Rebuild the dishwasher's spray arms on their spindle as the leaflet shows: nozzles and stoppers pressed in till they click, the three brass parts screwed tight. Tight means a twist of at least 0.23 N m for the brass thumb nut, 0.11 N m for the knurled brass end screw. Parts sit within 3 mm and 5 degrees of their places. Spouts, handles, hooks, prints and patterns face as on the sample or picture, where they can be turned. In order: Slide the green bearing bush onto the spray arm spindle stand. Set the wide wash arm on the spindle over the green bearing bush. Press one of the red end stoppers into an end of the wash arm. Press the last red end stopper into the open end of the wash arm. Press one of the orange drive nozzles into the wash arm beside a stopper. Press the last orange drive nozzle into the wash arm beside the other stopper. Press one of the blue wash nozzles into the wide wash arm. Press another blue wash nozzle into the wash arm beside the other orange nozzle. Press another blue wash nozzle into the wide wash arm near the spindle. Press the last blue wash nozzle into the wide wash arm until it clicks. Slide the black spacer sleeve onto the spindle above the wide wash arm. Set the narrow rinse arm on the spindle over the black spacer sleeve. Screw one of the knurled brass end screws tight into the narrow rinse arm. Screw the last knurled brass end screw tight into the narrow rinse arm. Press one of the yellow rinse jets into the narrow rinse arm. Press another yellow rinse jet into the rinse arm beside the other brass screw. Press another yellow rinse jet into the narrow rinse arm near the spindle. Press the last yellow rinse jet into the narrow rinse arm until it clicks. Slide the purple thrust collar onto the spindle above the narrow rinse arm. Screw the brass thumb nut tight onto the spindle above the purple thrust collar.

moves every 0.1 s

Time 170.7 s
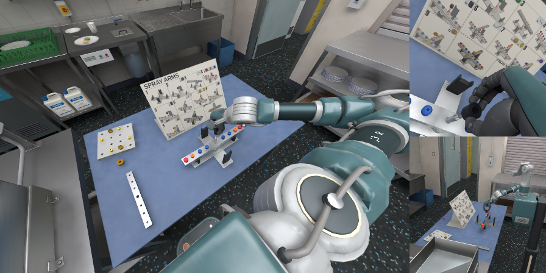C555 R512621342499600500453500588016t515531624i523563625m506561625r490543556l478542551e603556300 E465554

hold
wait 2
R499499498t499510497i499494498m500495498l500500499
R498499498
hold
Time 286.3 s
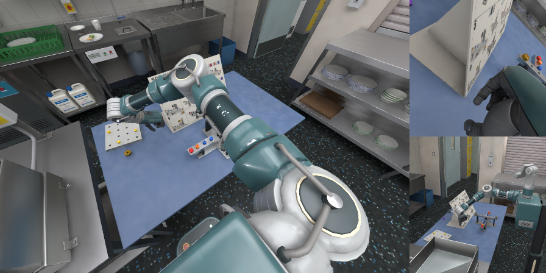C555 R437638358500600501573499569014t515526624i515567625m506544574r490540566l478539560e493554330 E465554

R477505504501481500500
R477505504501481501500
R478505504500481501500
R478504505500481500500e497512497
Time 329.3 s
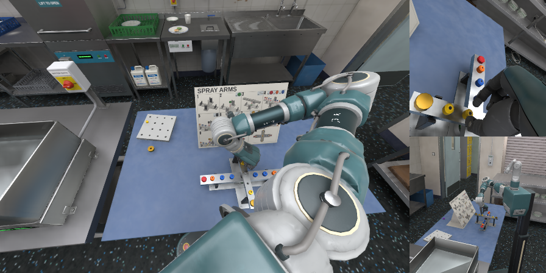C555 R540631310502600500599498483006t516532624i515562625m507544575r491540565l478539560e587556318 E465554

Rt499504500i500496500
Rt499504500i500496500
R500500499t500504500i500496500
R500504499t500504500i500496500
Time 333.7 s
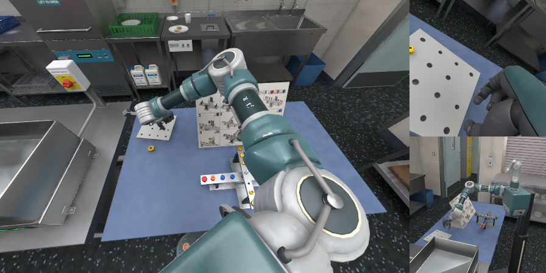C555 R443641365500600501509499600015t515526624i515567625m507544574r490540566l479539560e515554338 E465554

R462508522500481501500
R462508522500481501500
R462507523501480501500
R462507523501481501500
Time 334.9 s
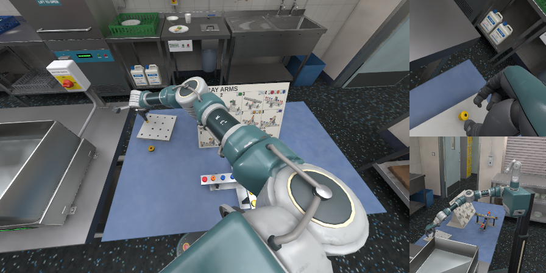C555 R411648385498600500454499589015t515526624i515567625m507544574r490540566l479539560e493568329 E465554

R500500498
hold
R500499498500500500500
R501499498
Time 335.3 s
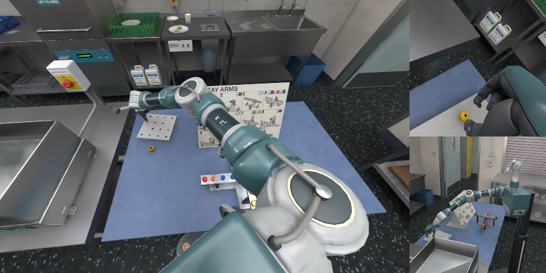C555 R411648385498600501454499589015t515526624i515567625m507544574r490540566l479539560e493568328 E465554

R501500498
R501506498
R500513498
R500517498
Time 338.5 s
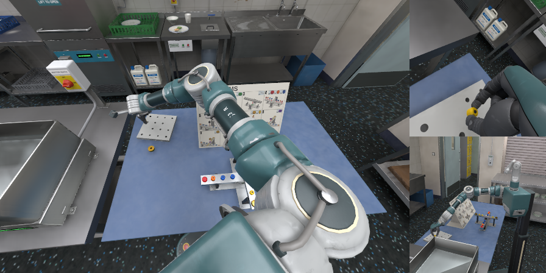C555 R415644375498600501458498591003t515533624i516558625m507545563r490543555l478542551e500560333 E465554

R516483451499506499500
R516482450499506500500
R517482450499506500500
R517480451500506499500
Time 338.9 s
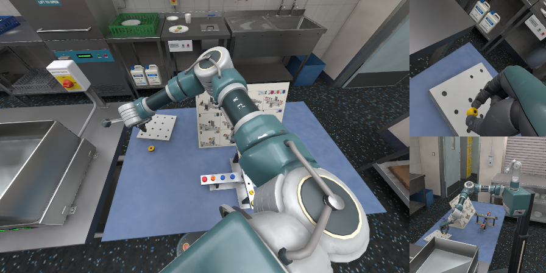C555 R423636353498600501467498594003t515533624i516558625m507545563r490543555l478542551e507552336 E465554

R516480452500506499500
R515480453499506499500
R514480455499506499500e498484498
R512483462499505499500
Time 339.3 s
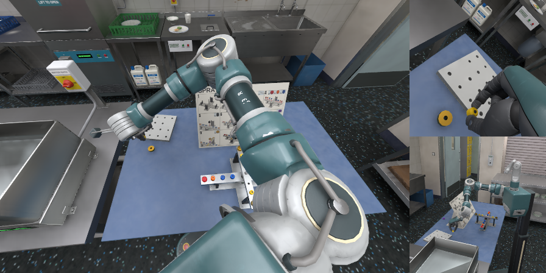C555 R429627335498600501475498597003t515533624i516558625m507545563r490543555l478542551e509545336 E465554

R509488471500504499500
R505494482
R502498491
hold
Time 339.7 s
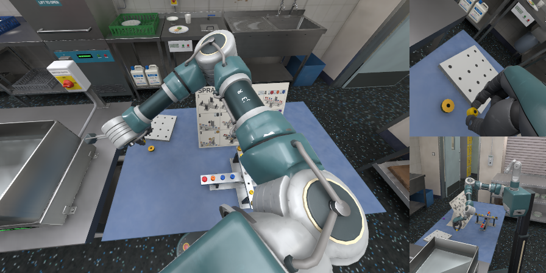C555 R432625329498600502478498598003t515533624i516558625m507545563r490543555l478542551e508543335 E465554

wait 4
R499500499
hold
hold
hold
B499498497
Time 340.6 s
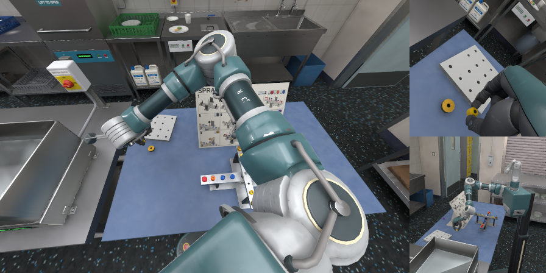C555 R431625329499600501478498597003t515533624i516558625m507545563r490543555l478542551e507543335 E465554

B495491487
B490481472
B484471456
B479462443
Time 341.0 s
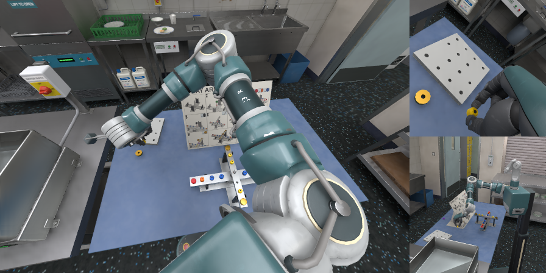C555 R432625329499600501478498598003t515533624i516558625m507545563r490543555l478542551e505543335 E465554

Rt503512497i501489497 B475456434
B472452428
B471451425
B471451425
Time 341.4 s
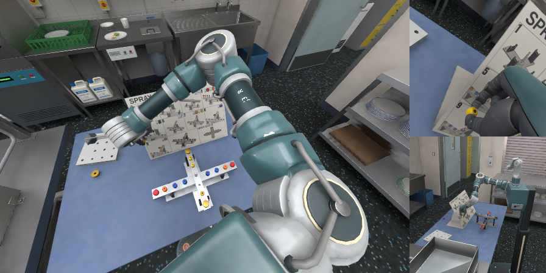C555 R432625329499600501478498598003t517534624i516559626m507545563r490543555l478542551e501543334 E465554

B472453428
B475457434
R498500498 B479464444
B484472456
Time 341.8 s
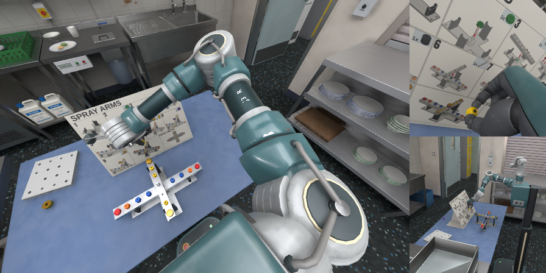C555 R431625329498600501478499597003t517534624i516559626m507545563r490543555l478542551e502543334 E465554

Rt500511497 B489481470
B495490485
hold
hold
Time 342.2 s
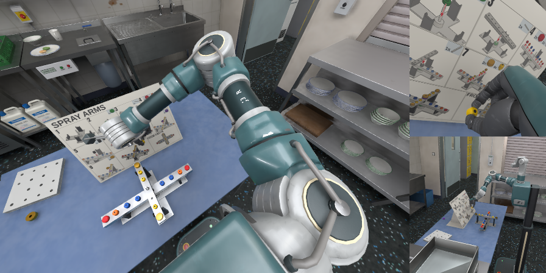C555 R430625329499600501478498597003t516534624i516559626m507545563r490543555l478542551e506543335 E465554

hold
hold
hold
hold
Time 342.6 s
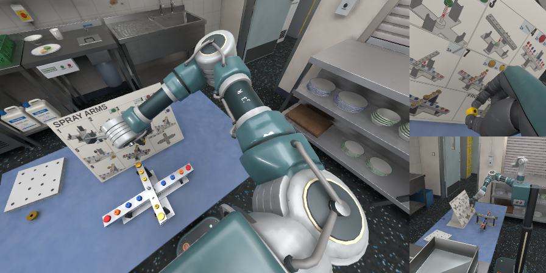C555 R432625329499600501478498597003t516534624i516559626m507545563r490543555l478542551e507543335 E465554

hold
hold
R502496492500501500500
R506493484500502500500
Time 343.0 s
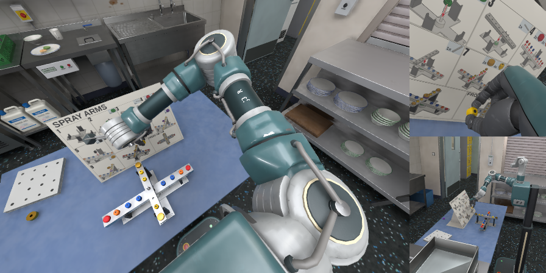C555 R432624328499600501479499598003t516534624i516559626m507545563r490543555l478542551e508543335 E465554

R512493471500504500500
R515496461500505500500
R518498454500506500500t500511496i502487495
R519499451500507499500
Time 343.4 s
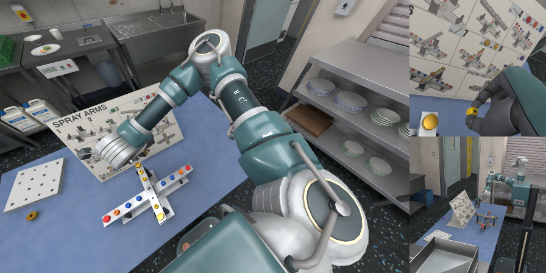C555 R439623312498600501486498599003t516534624i516558626m507545563r490543555l478542551e504542334 E465554

R519499449500507499500
R518498449500506499500
R517498449500506500500
R516499449500507500500i502489496e466505483
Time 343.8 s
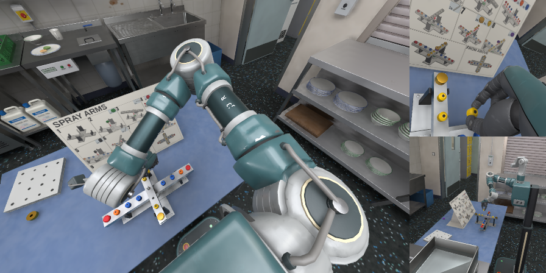C555 R447622292498600502495498600004t515533624i516558625m507545563r490543555l478542551e494545330 E465554

R514502450500507499500e462506478
R510504455500506499500
R506507465500504499500
R504508476499503500500
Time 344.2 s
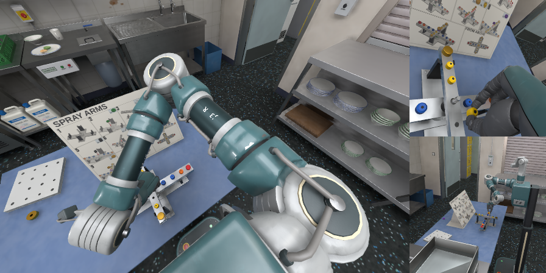C555 R451623277499600502502498600003t515533624i516558625m507545563r490543555l478542551e480549322 E465554

R501506488
hold
R500500499500500499500
hold
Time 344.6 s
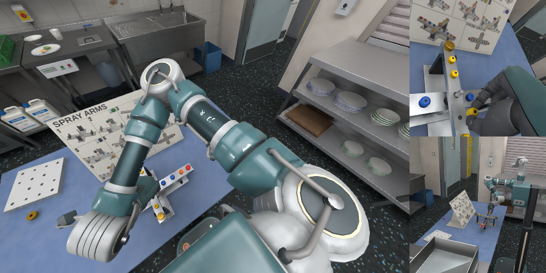C555 R451625274499600501504499600003t515533624i516558625m507545563r490543555l478542551e477551320 E465554

hold
R500506499e501509501
R501512499501500500500
R501516499e502523501
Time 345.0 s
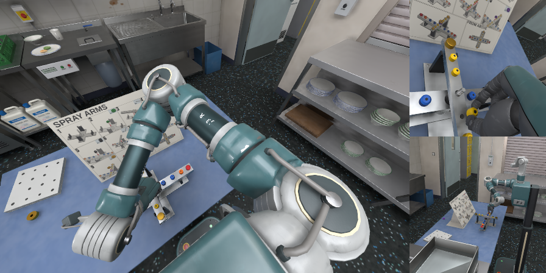C555 R451628274499600502504498600003t515533624i516558625m507545563r490543555l478542551e477555320 E465554

R500515499e503520502
R500512499e502515500
R500508499e500506499
R500507498
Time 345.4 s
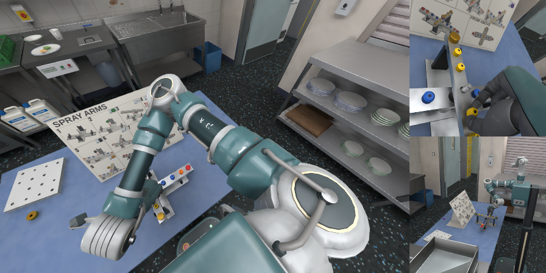C555 R451632274499600502504498600003t515533624i516558625m507545563r490543555l478542551e478561320 E465554

R500507498
hold
hold
R500500499
Rt502512497
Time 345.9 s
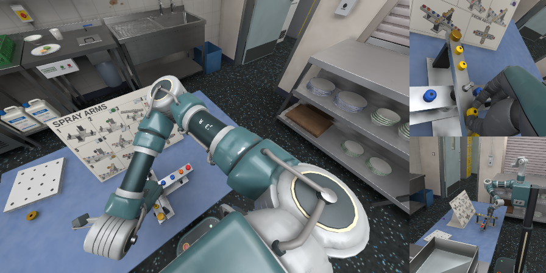C555 R451634274499600502504498600003t515533624i516558625m507545563r490543555l478542551e477561320 E465554

hold
hold
Rt501506498i501494498
Rt500500499i500499500
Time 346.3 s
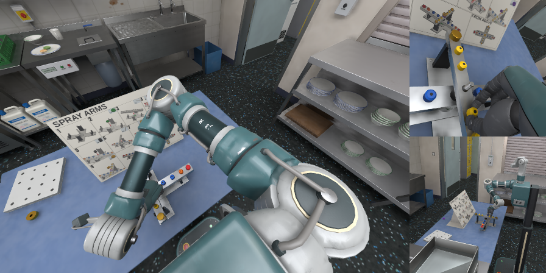C555 R451634274499600502504498600004t515533624i516559625m507545563r490543555l478542551e477561320 E465554

Rt500499500i500501500
Rt500499500i500502500
Rt500498500i500502500
Rt500497500i500503500
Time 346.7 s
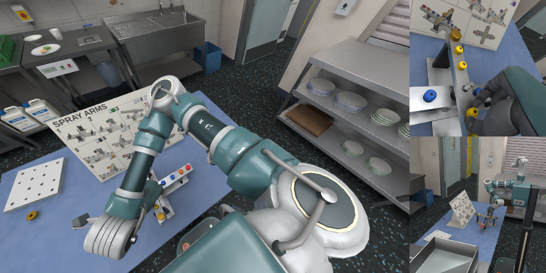C555 R451634274499600502504498600007t515531624i516561626m507545563r490543555l478542551e478561320 E465554

Rt500497500i499503500
Ri499503500m500498503r500498504l501498503
Rm500499503r500499503l501497505
Rm499499508r500498507l500499503
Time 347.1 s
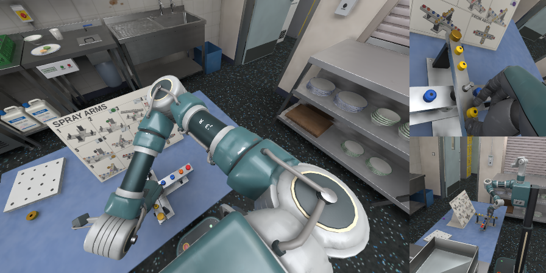C555 R451634274499600502504498600011t515529624i515565626m507544565r490542559l479540554e478561320 E465554

R500498499i500501500m499500505r500499503l500499505
R500494498r500497504
R500491498m500500502r500499503l501499504
R500492498500500501500m500500502
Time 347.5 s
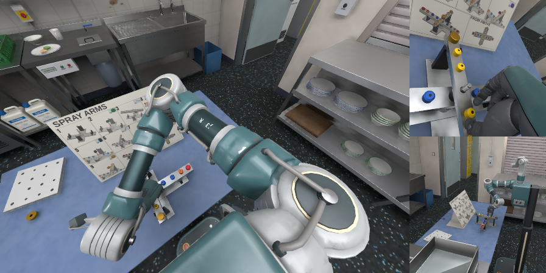C555 R451632274499600502504498600011t515528624i515566626m506543570r490539564l479539559e478560320 E465554

R500494499t500505500i500494500m500500504r500501503
hold
R501498499i501493500
Rt500504500i501493500
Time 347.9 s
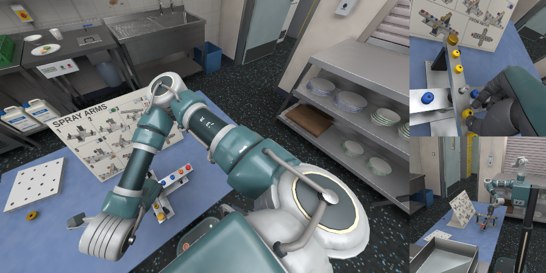C555 R452630274498600501504499600003t515533624i516559626m506543574r491540566l479539559e478559320 E465554

Rt500504500i501493500
Rt500504500i501493499
R500503499t500504500
R500507499t500504500
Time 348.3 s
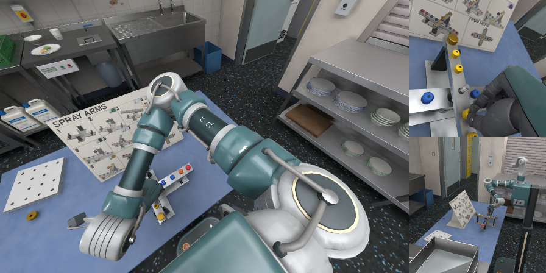C555 R452631274499600501504499600000t515538624i517551625m506543574r491540566l479539559e478559320 E465554

R500510499t500504500i500499500
R500511499
R500512498t500504498i500497499r500500499
Rt501508497i501494498m500500498r500500497l500501498
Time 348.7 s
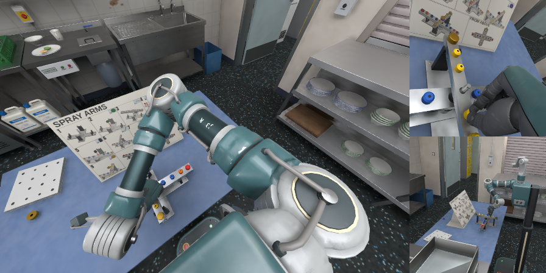C555 R451632275498600502504498600000t515538625i517550625m506543574r491540566l479539559e477560320 E465554

Rm500500497l500500497
R500511498i501495498m500500497r500500497
Rm500500497r499500497l500500498
R500509498
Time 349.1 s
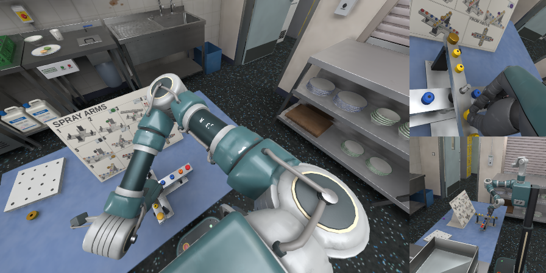C555 R451632275498600502504498600000t515538624i517550625m506544570r490540562l479539556e477560320 E465554

R500504497m500500497r500501498l500501498
R500501497
R500499497
R500495497
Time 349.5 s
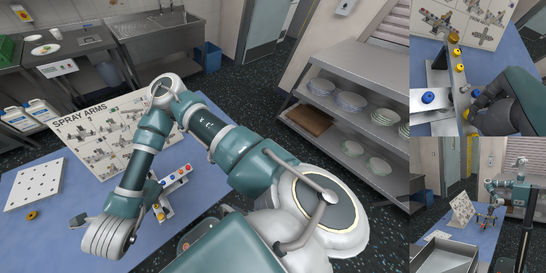C555 R451632274499600502504499600000t515539624i517551625m506544568r490541560l478540554e478560320 E465554

R500490498
R503489501t501507498i501493498m500501499r499501499
R508492506500501500500t501508497i501492497m500501498r499501498l500501499e506482506
R514495512500502500500t501510497i502490496m500501498l500501498e508472506
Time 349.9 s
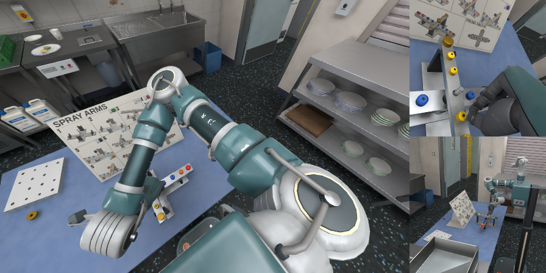C555 R454629276498600501505499600000t515540624i517550625m506544566r490542559l478541554e479557321 E465554

R519496518500503500500t501511497i502489496m500500497r500501498e513466509
R519498517500503500500r500501498l500501498e516476511
R515498514500503500500t501511496m500500498r500501498e516489510
R510499508t501509497i501492497m500501498r500501498l500501498
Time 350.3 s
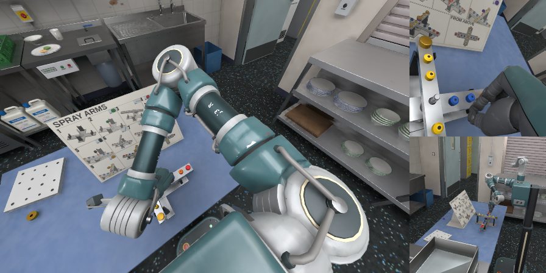C555 R460628282498600501508499600000t514540624i517550625m506544564r490543557l478542552e484547325 E465554

Rt501504499i500499500m500500501r500500501l501499501
Rt501505498i501498499m500499504r500499503l501498503
hold
Rr500499502
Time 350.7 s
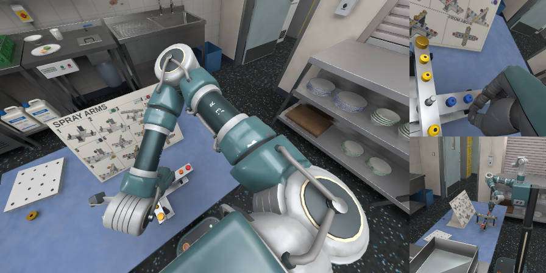C555 R461627283499600501509499600000t515540624i518551625m506544567r490542559l478540554e486546326 E465554

Rm500500501 B499499501
Rm500500501 B497494505
B493487510
B488480516
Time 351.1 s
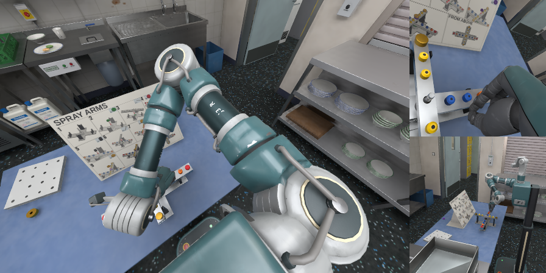C555 R462628283499600502509499600000t515540624i518551625m506544568r490542560l478540554e487546326 E465554

Rt500504499 B484473521
Rr500500501 B481467527
B479461531
B476456536
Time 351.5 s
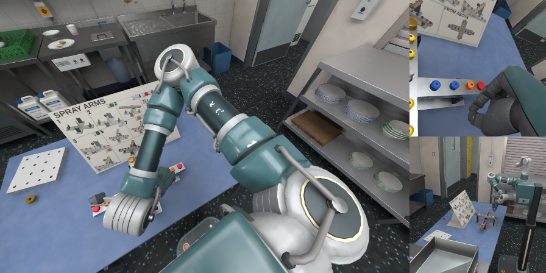C555 R461627283499600502509499600000t514540624i518551625m506544568r490542561l478540554e485547326 E465554

Ri500497499 B473451539
B471446542
Rt500503499 B470443545
B469441547
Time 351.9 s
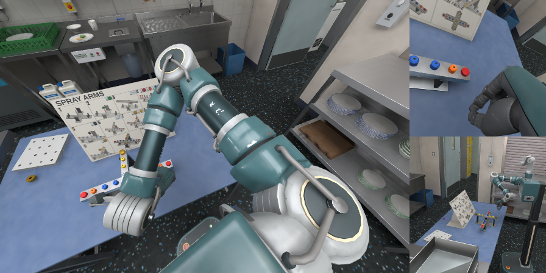C555 R461627283499600502509499600000t514540624i517552625m506544568r490542561l478540554e484547326 E465554

B468439549
B467438549
B467438549
B467439548
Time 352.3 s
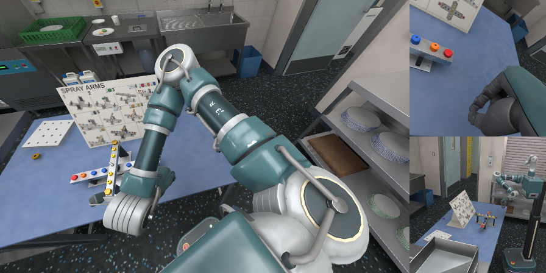C555 R461627283499600502509499600000t514540624i517552625m506544568r490542561l478540554e484547326 E465554

B468440548
B469442546
B471445544
B473449541
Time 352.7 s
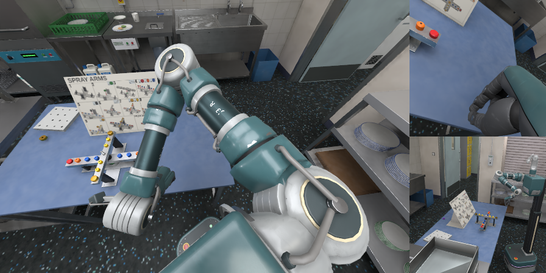C555 R461627284499600501509499600000t514540624i517552625m506544568r490542561l478540554e484546326 E465554

B475454537
B477459533
B480465528
B484470524
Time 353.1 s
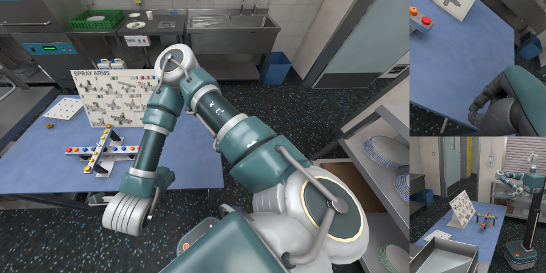C555 R461627283499600501509499600000t514540624i517552625m506544568r490542561l478540554e484547326 E465554

B487477519
B491484514
B494491507
hold
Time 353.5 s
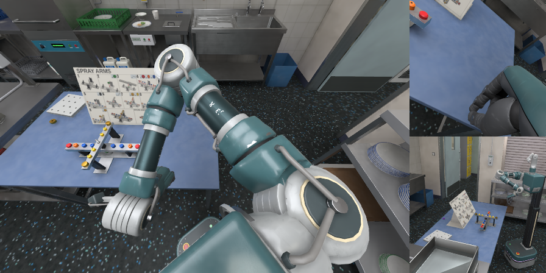C555 R460627283499600501509499600000t514540624i517552625m506544568r490542561l478540554e484547325 E465554

hold
hold
hold
hold
